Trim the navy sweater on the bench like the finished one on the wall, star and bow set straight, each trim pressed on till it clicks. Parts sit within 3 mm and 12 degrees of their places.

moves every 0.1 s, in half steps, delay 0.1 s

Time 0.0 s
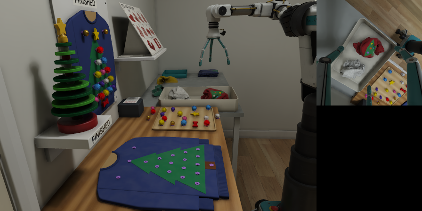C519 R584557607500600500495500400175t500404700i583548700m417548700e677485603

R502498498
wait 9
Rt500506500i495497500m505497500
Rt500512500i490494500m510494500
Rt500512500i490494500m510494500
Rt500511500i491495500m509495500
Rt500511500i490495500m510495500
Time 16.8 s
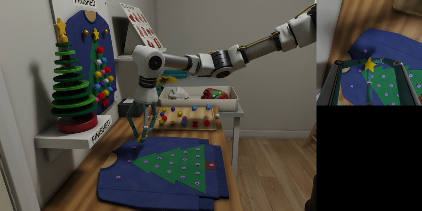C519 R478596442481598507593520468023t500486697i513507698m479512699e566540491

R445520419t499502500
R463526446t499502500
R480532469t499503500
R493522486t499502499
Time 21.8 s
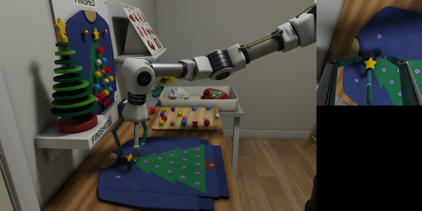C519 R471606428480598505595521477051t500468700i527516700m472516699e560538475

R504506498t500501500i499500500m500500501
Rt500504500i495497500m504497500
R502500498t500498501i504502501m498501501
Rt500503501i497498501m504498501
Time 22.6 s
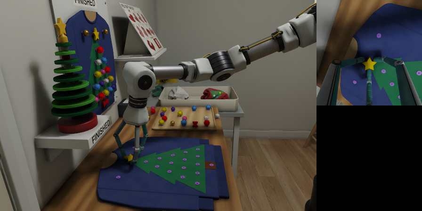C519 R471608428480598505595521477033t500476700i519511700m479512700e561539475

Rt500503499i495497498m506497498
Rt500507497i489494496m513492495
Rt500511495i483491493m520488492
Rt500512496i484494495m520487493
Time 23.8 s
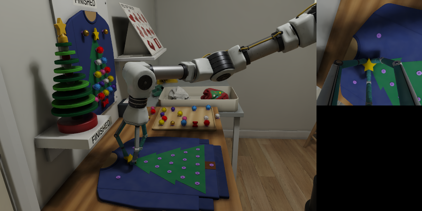C519 R471608428480598505595521477022t500485697i512506697m478511700e561539475

R494466502500530500500
R488476503500536500500
R490488503500528500500
R494494502
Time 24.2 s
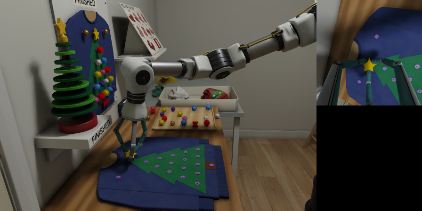C519 R470604429481598508591520464023t500485697i511507697m477511700e559537473

Rt499504499i489502498m523489492e499502490
hold
hold
hold
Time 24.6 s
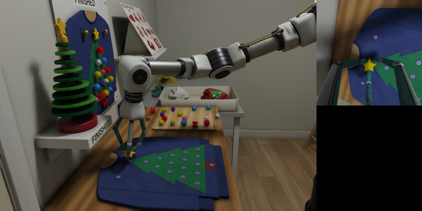C519 R469603430482598509588520458023t500485697i512508698m478512700e559536471

hold
R504508498502492500500
R504520500502484500500t499503499m524489491
R504526500
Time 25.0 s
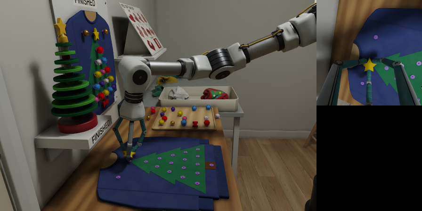C519 R469603430482598509589520459023t500485697i512508698m478512700e559537471

R504522500
R502516498
R502510498t499503499i491501497m518491494
Rt500501500i497501500m506497499
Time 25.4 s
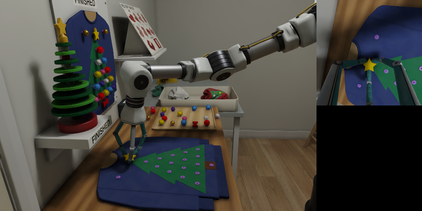C519 R470607430481598508591521465024t500484698i512507698m479512699e560538472

Rt500501500i500501501m499501501
Rt500499500i501502501
Ri501502500m499501500
Rt500498500i502503500m498502500
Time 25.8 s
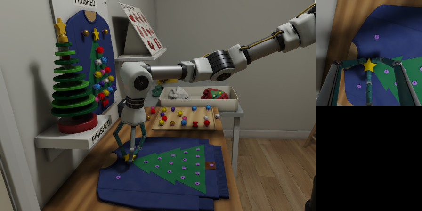C519 R470608430481598508591521465027t500482698i514507699m477512700e560538472

Rt500494500i507505500m495504500
R502500496500498500500t500489501i512508501m493505500
Ri509506500m492506500
Ri504503501m493506501
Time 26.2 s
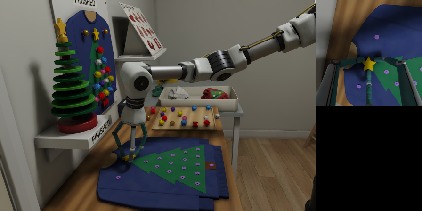C519 R470608430481598508591521465043t500473699i523514699m474514699e560539472

Rm495505501
hold
R502500498i501500500m496504501
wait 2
R500492498500502500500t500497500i503502500m494505501
R496484500
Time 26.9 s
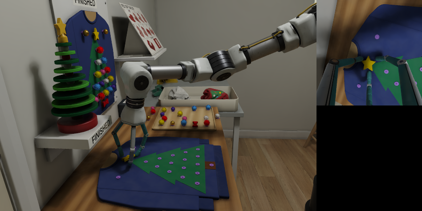C519 R470608430481598508592520465049t500471699i526515699m470517699e560539472

R494478500i502501500m494505501
R494474500500502502500m501499500
R496480500m505496500
Rm507495500
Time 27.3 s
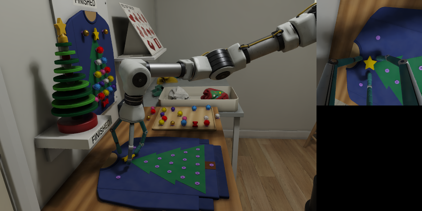C519 R469605430481598508591521464057t500468699i528516699m466521700e559537472

hold
hold
hold
R504508498500498500500
R506516496500496500500t500502500i498499500m503498499
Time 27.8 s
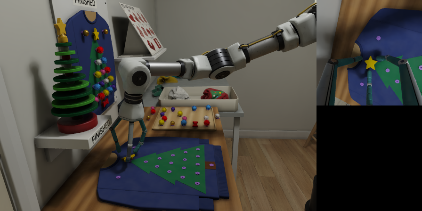C519 R468605430481598508591521464052t500468699i528516699m471517700e559537472

R506520496t500501500i497498499
R504514498t500506499i491495498m509495498
R502506498502498500500t500499500i500500501m500499500
R502502498t500504499i495497499m505497499
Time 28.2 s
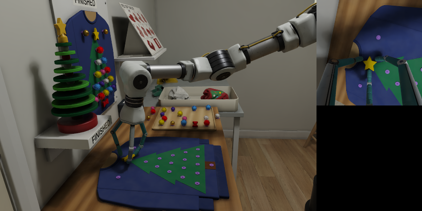C519 R469608430481598507592521465040t500472698i522513698m478513698e560538472

Rt500500501i502501501m498501501
R502498498500500500500i499499500m501500501
Rt500503501i498499501m502499501
Rt500504500m504498500
Rt500505500i496498500m504497500
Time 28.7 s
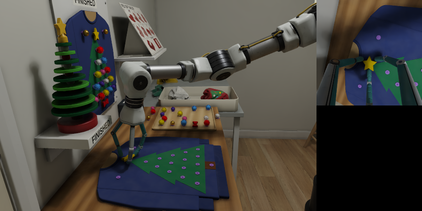C519 R469608430481598508592521466039t500473699i522513699m478513699e560538472

Rt500505500i496498500m504498500
Rt500505500i499500500m501500500
Rt500505500m500501500
Rt500505500
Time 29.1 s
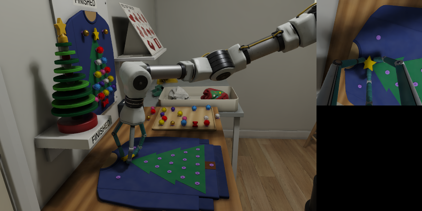C519 R469608430481598507592521466031t500480700i520511700m480511700e560538472

Rt500505500
Rt500506500
Rt500506500
Rt500507500
Rt500508499
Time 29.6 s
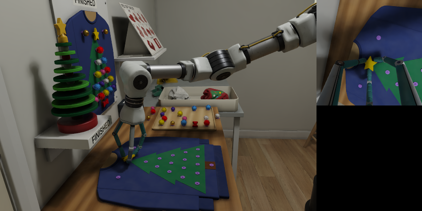C519 R468607430480598507592521466030t500483700i520512700m479512700e560538472

Rt500509499
Rt500509499
Rt500509499
Rt500509499
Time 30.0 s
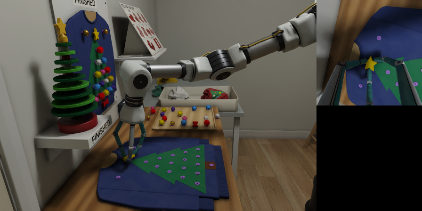C519 R468607430480598508592522466027t500487701i520512700m479513700e560538472

Rt500510498
Rt500508497i495497499m506496498
Rt500513494i488493496m512492496
Rt500512495i490494497m511492496
Rt500511496i490495496m512492496
Rt500509497i489495496m513492495
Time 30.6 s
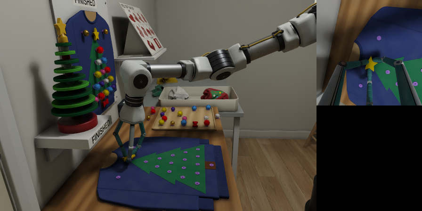C519 R468607430480598508591522466020t500493698i517509699m480512700e560538472

Rt500510497i488495496m514491495
Rt500511497i487495496m515490495
Rt500508498i492498498m512492496
Rt500505499i496501500m509494498
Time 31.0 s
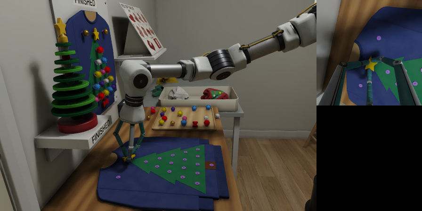C519 R468607430480598508592522466015t500496698i514504697m481512699e559538472

R504500498500498498500
R504484498
R504472494500494498500
R503466490500490500500m509495497
R503472488500490500500i492499497m509497497
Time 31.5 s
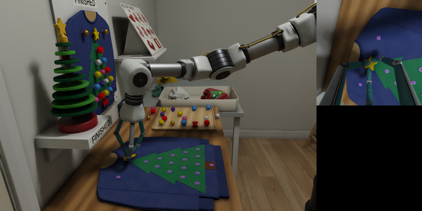C519 R469605430481598507592521467012t500499697i515505698m482509699e559537472

R503482490500492500500t500502499i490496496m509498497
Ri489496496m509498497
Rt500503499i489496496m510498497
Rt500503499i490498497m511495497
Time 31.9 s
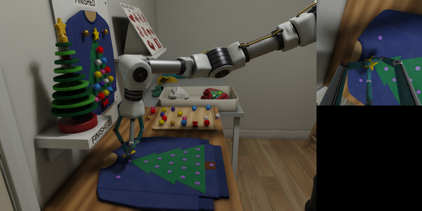C519 R469602429480598506594521472011t500500697i516505698m483509699e559536473

Rm511495496
R504498500502500502500t500503499m512494496
R517498509510500507500i489497496
R533500522519500513500t500504498
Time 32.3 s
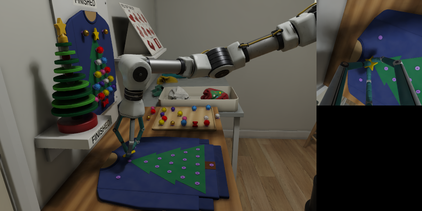C519 R469602429480598506594521472011t500500697i515506698m483508699e559536473

R550500533527500522500e520520563
R560502538533500526500m513495496e524514572
R562510538533500526500t500504498i487495495m515494495e518502565
R554516531529500522500t500505498i486495495m516493494e513492551
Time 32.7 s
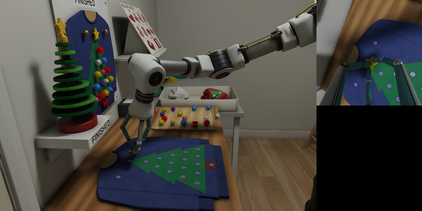C519 R474602434470594519591534475012t500501696i515506698m483508699e562539482

R537524520521500515500e504488530
R521526511e499488514
R510522503506500502500e496490502
R504514500m515493495e496488500
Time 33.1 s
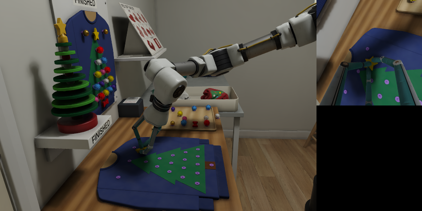C519 R481605439460587531587546481012t500502695i515506698m483508699e563537488

R502508498502500500500t500498500i490497496m512495496e496492498
Rt500488503i496500500m506499499
Rt500481504i500503501m502501501
Rt500484503i501504501m501503501
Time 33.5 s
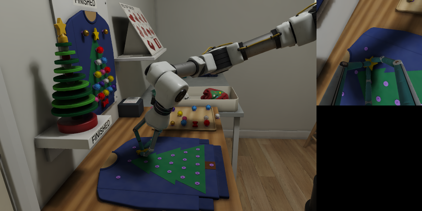C519 R481607440460586532586547482012t500498696i515505698m483507698e563536488

Ri500503501m501502501
Rt500496500i501504500m500503500
Rt500492500i506507500m495506500
Rt500489500i511510500m490508500
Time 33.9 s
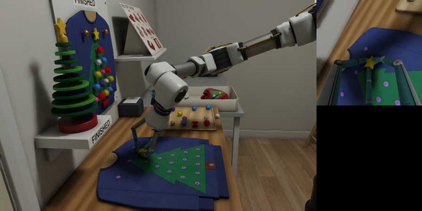C519 R481607440460586532586547482025t500481699i517508699m483509700e563536488

Ri511509501
Ri504502500m492505500
Ri499498500m492505501
Ri498497500
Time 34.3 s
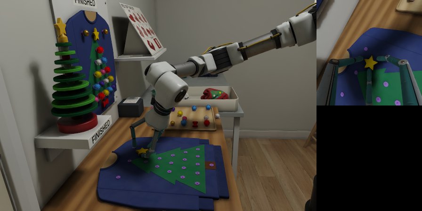C519 R481607440460586532586547481046t500471699i528518700m477513698e563536488

Rm493505502
Rm493505502
Rm492505502
hold
Rm492505503
hold
R500498498494504496500m492506503
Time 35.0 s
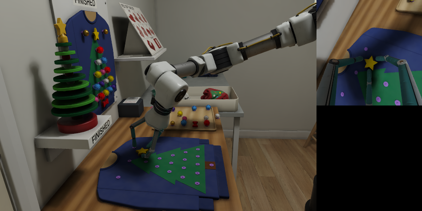C519 R481607440460586532586547481045t500470699i526515700m476514698e563536488

R496494502485508487500m491506502
R494492506475512478500t500498500i502501500m489507502
R492494508469512474500m489507502
R493496510467514474500
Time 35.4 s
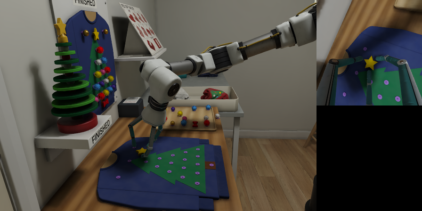C519 R481606440468591526589538474051t500469699i527516700m470517700e563535489

R493496510465514474500
R493494510466514472500m499501500
R491492510466514472500m504498499
R494492508473512478500m507496498
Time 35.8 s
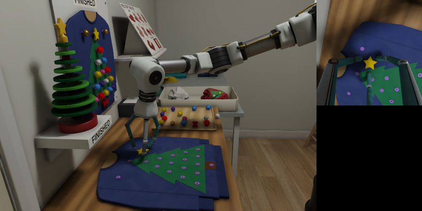C519 R480606441485598509591517461057t500468699i528516700m465521701e563535489

R498494504483508487500m506496498
Rm504497499
hold
hold
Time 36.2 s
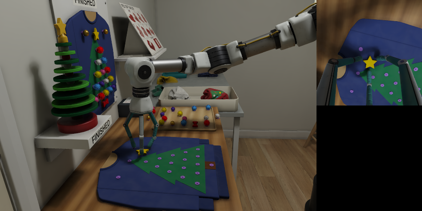C519 R480606441493600500590506456051t500468699i528516700m472516699e562535488

hold
R502508500500498500500
R504516500t500502500i497498500m502499500
R504518500i497498499m503498499
R504512498t500507499i491494498m509495498
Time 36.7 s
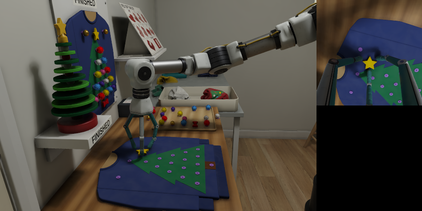C519 R480608442493600499590506457048t500470699i526515700m473515699e562535488

R502506498t500500501i500499500m500500501
Rt500505499i494497499m505497499
Rt500499500i503502501m498501501
Rt500502500i500500501m501499500
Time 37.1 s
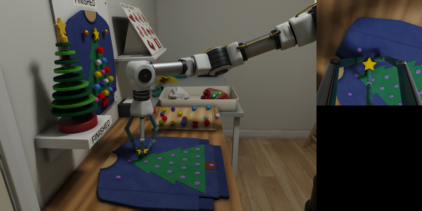C519 R480609442493600499590506457036t500474699i521512698m479512698e563536488

Rt500503501i498499501m502499501
hold
Rt500505500i497498501m504498501
Rt500505500i496498500m499500500
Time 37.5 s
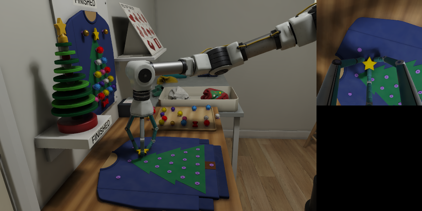C519 R481609442493600499590506457034t500477700i520511699m479512700e563536488

Rt500501500
Rt500504498i495497498m509495497
Rt500509497i489494497m515492496
Rt500513495i484491494m520489493
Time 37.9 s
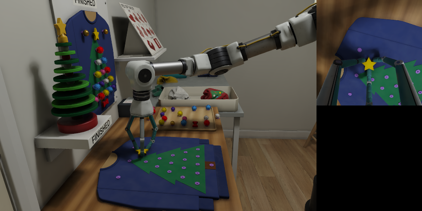C519 R480609442493600499590506457029t500480699i518509699m480511699e563536487

R502498498i484494495
Rt500510497i488499496m518487493
Rt500505499i492505499m515487495
Ri491506499
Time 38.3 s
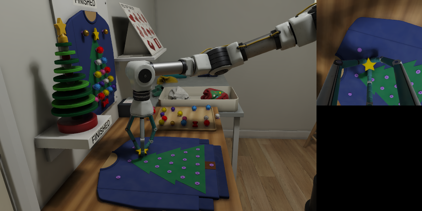C519 R480609442493600499590506457022t500485697i513503697m480513699e563536488

hold
Rm516487494
R500490496
R496474492502498502500
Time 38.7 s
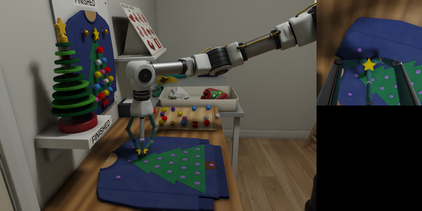C519 R481609442493600499590506457023t500484697i513506697m478511700e563536488

R485464477502500504500
R470466458500500508500i491503498m519489493
R461478446499500510500
R459488443499500512500t500506499i490502498m521488493
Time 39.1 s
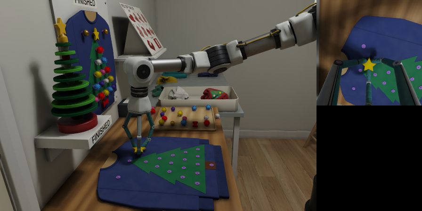C519 R477604438491600499590508457023t500485697i512507697m477511700e561534486

R465494452499500510500i489502497m522488492
R474500462500500508500
R483502475500500506500i490502497
R491502485
